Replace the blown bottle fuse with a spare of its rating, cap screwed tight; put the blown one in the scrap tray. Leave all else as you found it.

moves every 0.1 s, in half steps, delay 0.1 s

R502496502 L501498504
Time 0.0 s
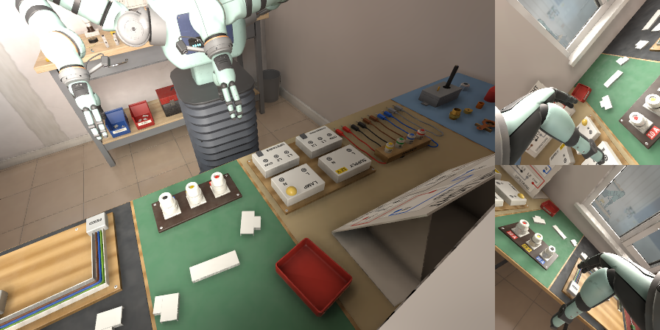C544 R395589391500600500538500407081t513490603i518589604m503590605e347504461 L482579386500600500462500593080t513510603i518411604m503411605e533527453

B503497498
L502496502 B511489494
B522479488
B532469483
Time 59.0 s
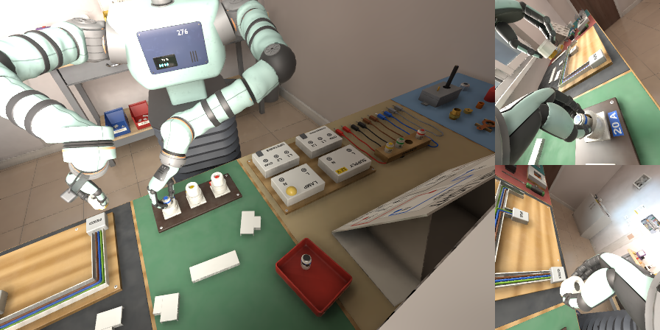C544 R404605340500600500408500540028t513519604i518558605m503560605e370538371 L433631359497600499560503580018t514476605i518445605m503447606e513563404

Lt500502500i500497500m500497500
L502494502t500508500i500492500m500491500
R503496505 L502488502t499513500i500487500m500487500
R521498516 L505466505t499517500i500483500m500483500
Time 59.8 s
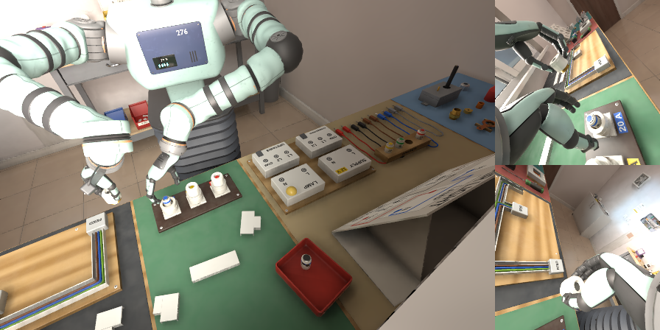C544 R417607349500600500408500540028t513519604i518558605m503560605e379538370 L443619364497600498560503580068t513501605i518420605m503421606e525552408

R585524556 L612464553502500498500
R563530542 L614468554503500496500
R538536527 L612472555
R514530513 L608474554
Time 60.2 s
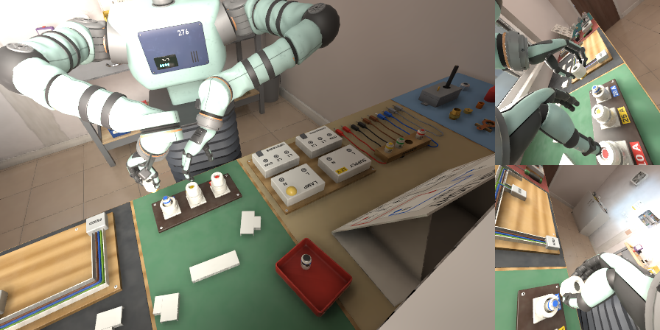C544 R431613358500600500408500540028t513519604i518558605m503560605e391543370 L465613374498600498560502580070t513502605i518419605m503420606e546545423

R501520506 L602474551503500496500
R497508504498500500500 L582478541
L558484529
L530492516
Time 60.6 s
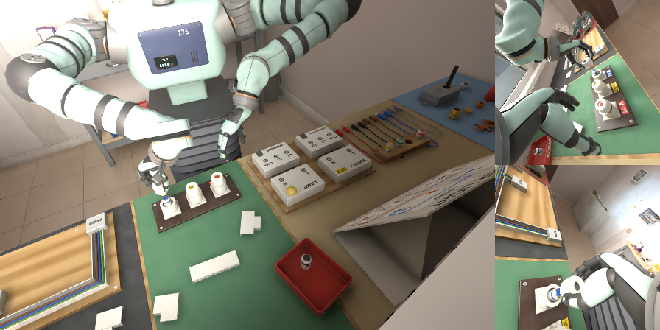C544 R432617359500600499409500540028t513519604i518558605m503560605e391546370 L486608384499600499560501580070t513502605i518419605m503420606e558539440

R498498500
hold
hold
hold
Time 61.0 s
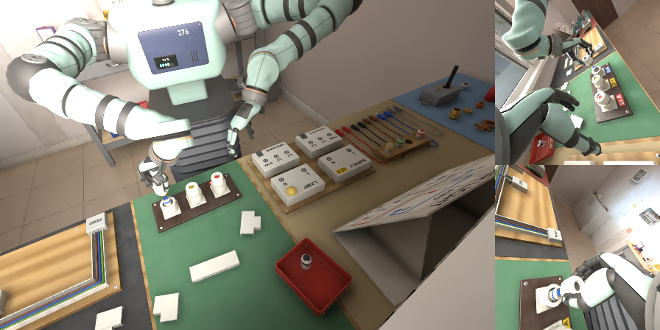C544 R432617358500600499408500540028t513519604i518558605m503560605e391546370 L487608384500600500560501580070t513502605i518419605m503420606e559538441

hold
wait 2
R496498501
L496498501
R496496501
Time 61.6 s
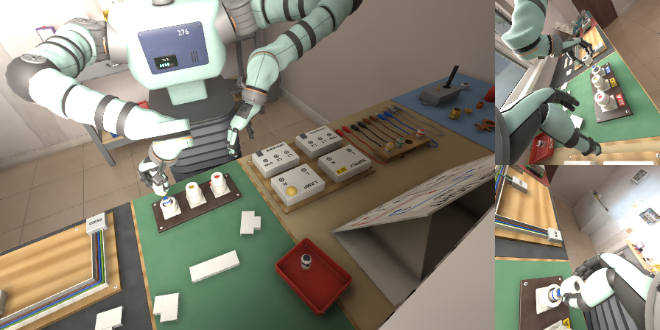C544 R432617358500600499408500540028t513519604i518558605m503560605e391546370 L487608384500600500560501580070t513502605i518419605m503420606e559538441

hold
L498496502
hold
R498508502502500500500
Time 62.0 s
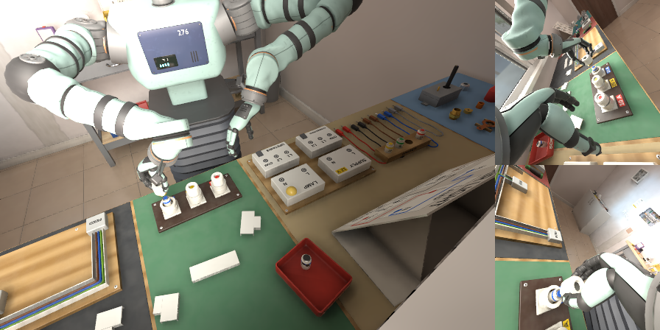C544 R432617358500600499409500540028t513519604i518558605m503560605e391546370 L487608384500600500560501580070t513502605i518419605m503420606e559538441

R498526502504500503500
R498538502
R498538502
R498532502
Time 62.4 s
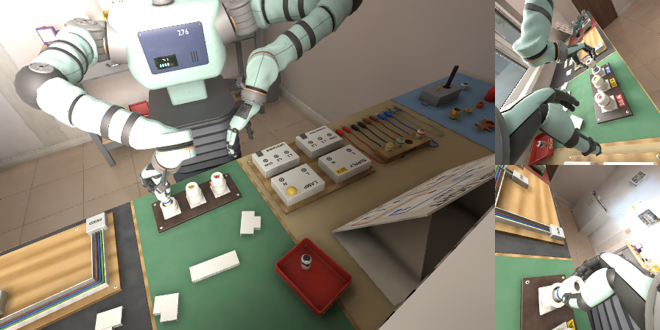C544 R432625358498600501409498540028t513519604i518558605m503560605e392552370 L487608384500600500560501580070t513502605i518419605m503420606e559538441

R498522502
R498512502
Rt503520494m501492497
hold
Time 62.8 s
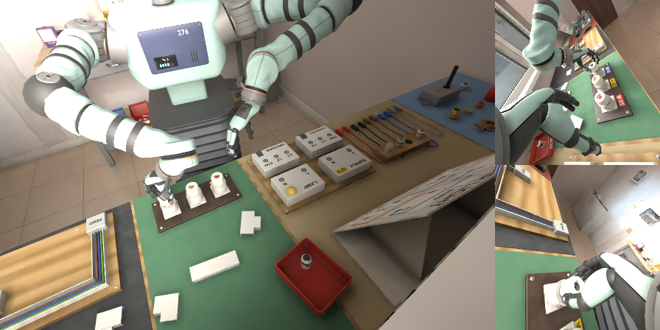C544 R432629358498600501409498540028t514518604i518558605m504559605e393555371 L487608384500600500560501580070t513502605i518419605m503420606e559538441

hold
hold
hold
R498498502500510500500
R498498502500522500500
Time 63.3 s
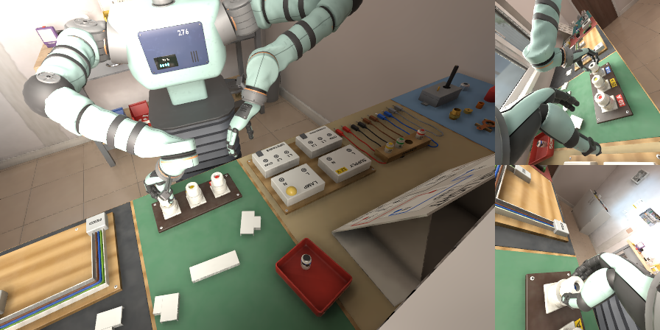C544 R432629358498600501410498543028t514518604i518558605m504559605e393555371 L487608384500600500560501580070t513502605i518419605m503420606e559538441

R495498503500542498500
R495498503500564498500
R497498504498586500500
R497498506498604500500
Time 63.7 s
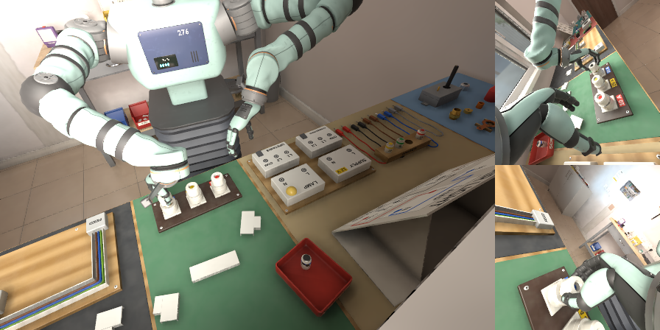C544 R432629359499600501438499579028t514518604i518558605m504559605e390555370 L487608384500600500560501580070t513502605i518419605m503420606e559538441

R497498506498612498500e429528497
R497498506498614498500e410544502
R497498506500614500500
R497498504500614500500
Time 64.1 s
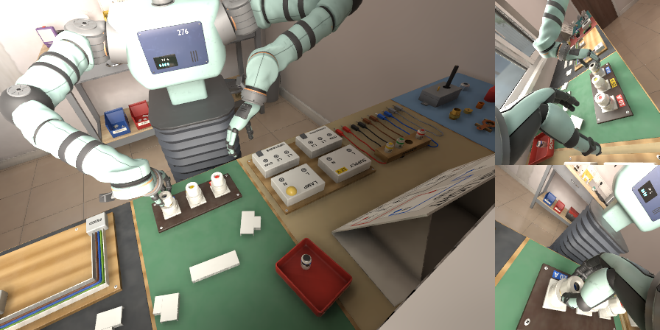C544 R432629359499600500530500596028t514518604i518558605m504559604e372560371 L487608384500600500560501580070t513502605i518419605m503420606e559538441

R499498504500614500500
R499498504500614498500
R498498502498614498500e421474522
R498498502498610500500
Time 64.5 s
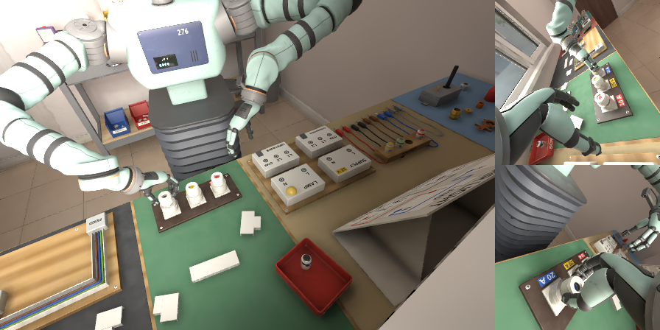C544 R432629360499600500587500549028t514519604i518559605m504560605e352557375 L487608384500600500560501580070t513502605i518419605m503420606e559538441

R498498502500588500500
R498498502500566498500e495448503
R498498502498556500500
R497498504498552502500e515456497
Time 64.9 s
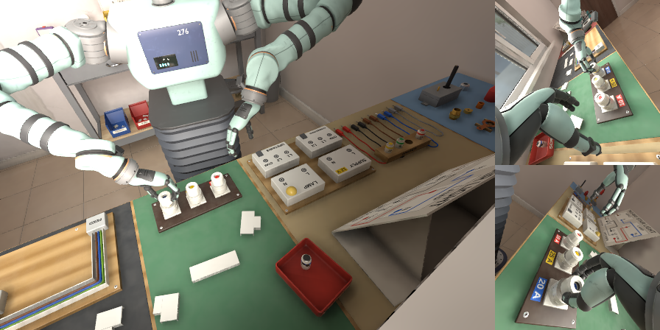C544 R432629360500600500600500494028t515519604i518559605m504560605e350545376 L487608384500600500560501580070t513502605i518419605m503420606e559538441

R499498506500556500500t500519495i498487497e480518507
R499498504500562500500e461574515
R498498502498568500500e471584515
R496498501498580502500
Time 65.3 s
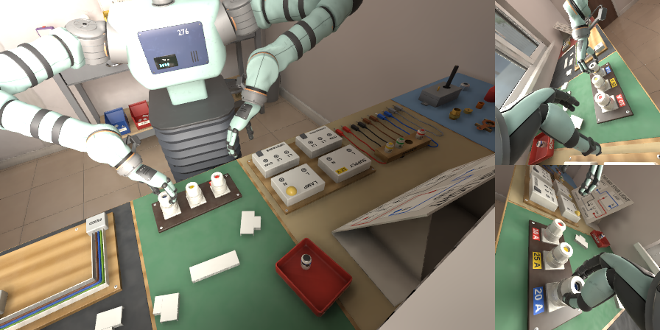C544 R432629360500600501583500443028t513520604i517560605m504561605e345555378 L487608384500600500560500580070t513502605i518419605m503420606e559538441

R498500500498598502500
R498500500498610502500
R496498499500614502500
R496498499500616502500e590528474
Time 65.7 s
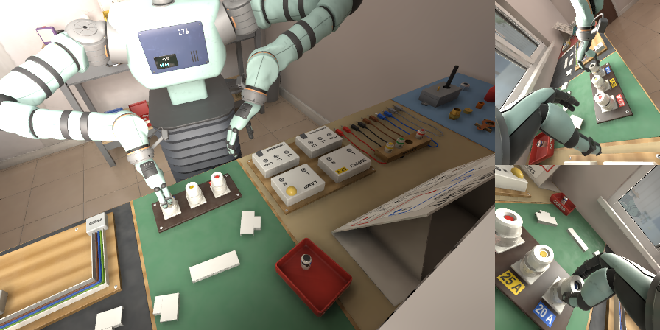C544 R433629359501600502525501403028t515520604i517560606m504561605e353566376 L487608384500600500560501580070t513502605i518419605m503420606e559538441

R496498501498614502500
R496498501497586504500
R495496503497542504500
R495496503
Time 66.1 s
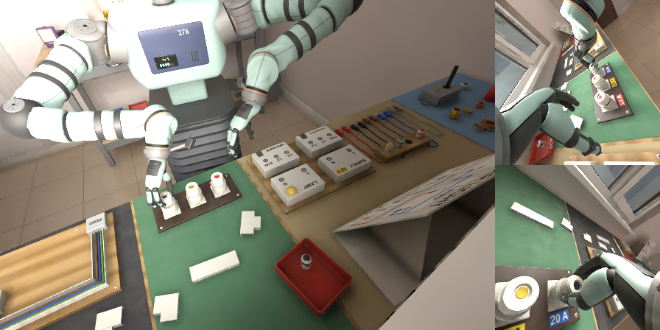C544 R433629359501600500463500407028t515519604i517559605m504560605e369567372 L487608384499600500560501580070t513502605i518419605m503420606e559538441

hold
hold
R498496502500500500500t498519494i500487496m500492498
hold
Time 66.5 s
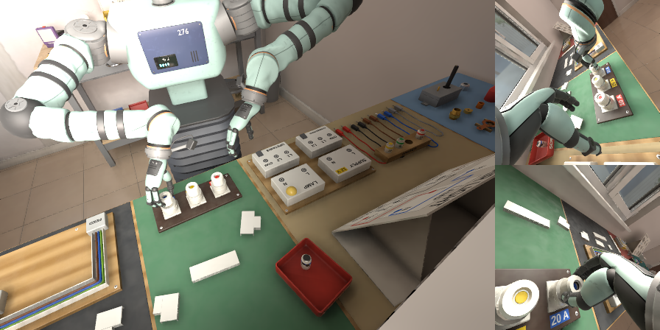C544 R433629359501600500463500407028t515519604i517559605m504560605e369567372 L487608384500600500560501580070t513502605i518419605m503420606e559538441

hold
hold
R497498504500494502500t499512497i500493498m500495499
R497498506502490502500t500502500i500499500m500499500
R497496506502482502500t500499500i500501500m500501500
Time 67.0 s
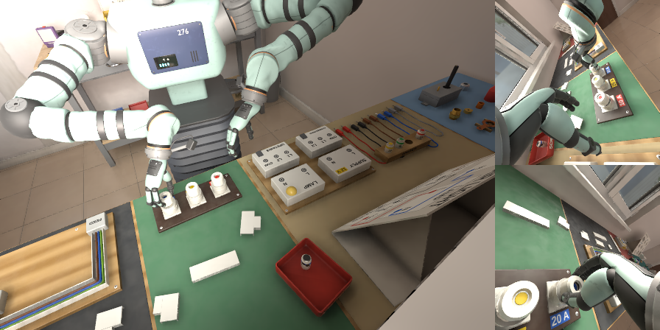C544 R433629359501600500465500406029t516518604i518560605m504560605e368567372 L487608384500600500560501580070t513502605i518419605m503420606e559538441

R497498504500470502500t499498500i500501500m500502500
R497498504500444500500t499498500i500501500m500502500
R497498506500418500500t499498500i500502500m500503500
R499496504500398500500t499495500i499505500m500505500e416486523
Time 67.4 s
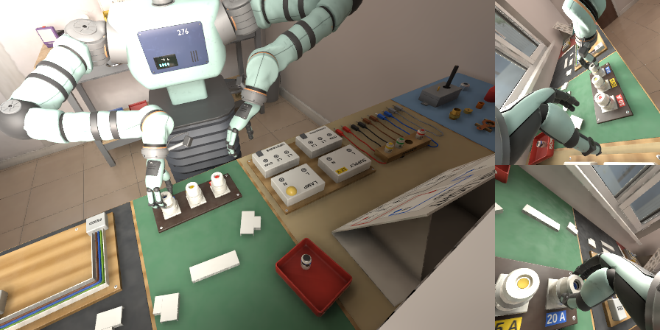C544 R432630359500600501504501400034t515516605i518563605m503563605e358569375 L487608384500600500560501580070t513502605i518419605m503420606e559538441

R499498504500388500500t498496500i499505500
R497496504498384498500
R497498506500386498500i500501500e455446512
R499496504500402498500
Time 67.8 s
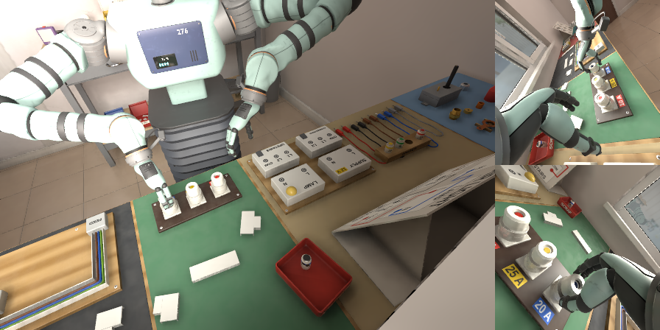C544 R432630360499600501570501429042t514512605i517567605m503567605e344561379 L486608384500600500560501580070t513502605i518419605m503420606e559538441

R500494500500422498500t499500500e508436491
R500494500500430498500
R498496498498432498500e520470489
R498496498498432500500e507524497
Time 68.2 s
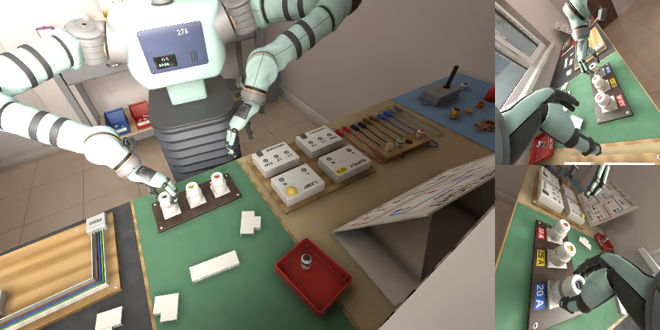C544 R432630360500600500599500487043t513512605i517567605m503567605e347550377 L487608384500600500560501580070t513502605i518419605m503420606e559538441

R498496502500430500500
R497496504500422498500
R499498504500406498500
R502496502500392500500
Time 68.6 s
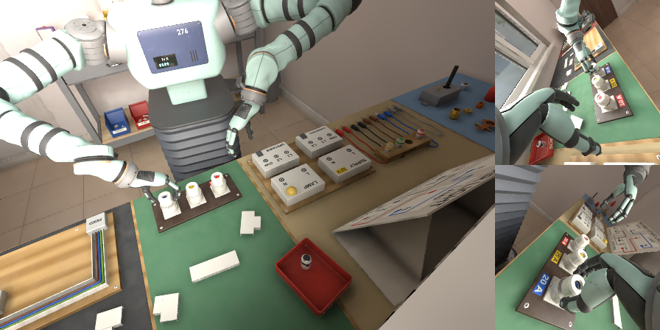C544 R431630360500600500593500537042t513512605i518567605m503567605e351560376 L486608384500600500560500580070t513502605i518419605m503420606e559538441

R502496502500386500500
R500496502500384500500e598510475
R500498502500384502500
R500496500498386502500
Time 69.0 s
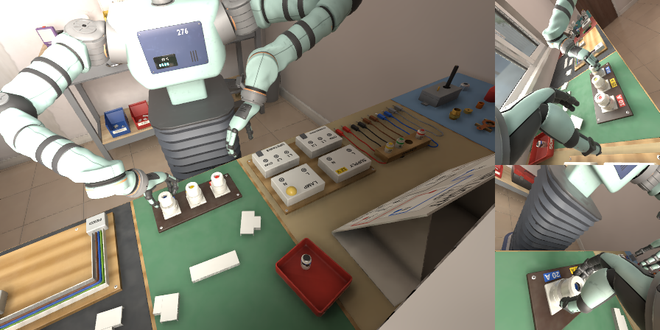C544 R431630359501600501522499597042t513512605i518567605m503567605e370564371 L487608384500600500560500580070t513502605i518419605m503420606e559538441

R500496500498386502500
R498496500498384502500e582490499
R498498500496384501500
R500496500496386501500e548488503
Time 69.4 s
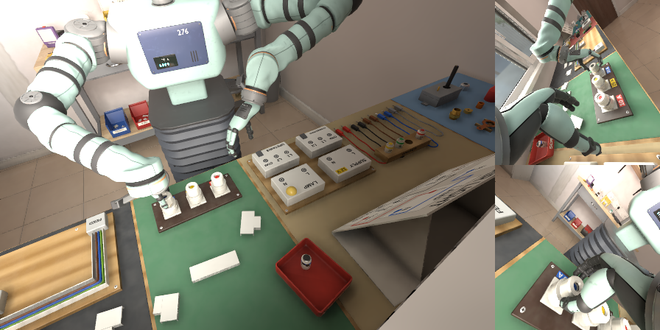C544 R432629359502600501449500586042t513512605i518567605m503567605e385563371 L487608384500600500560501580070t513502605i518419605m503420606e559538441

R500496500496386501500
R498496500498402502500
R500498502498448502500
hold
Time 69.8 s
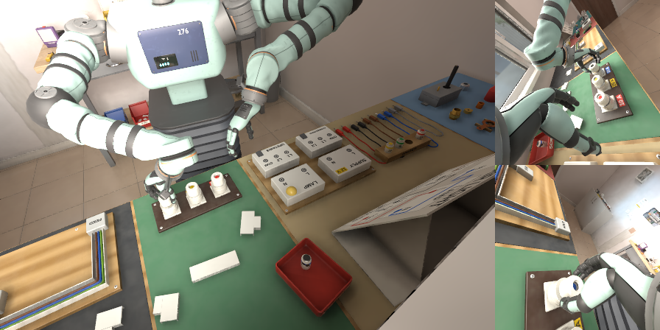C544 R432629359501600501404500528042t513512605i518567605m503567605e389563371 L487608384500600500560501580070t513502605i518419605m503420606e559538441

hold
hold
Rt500505500i500495500m500496500
Rm500495500
